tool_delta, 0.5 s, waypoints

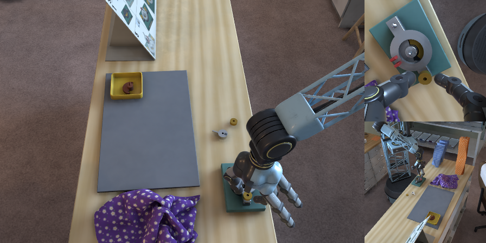R 195 880 426, 0 100 0, 87 0 -50, 31, tips 0 -29 176, 30 125 157, 0 26 178, -30 125 157. Camera 952, 1 80 60, 100 -2 0

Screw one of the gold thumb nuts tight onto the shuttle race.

R500500500500500468501t500500500i500500500m500500500r500500500
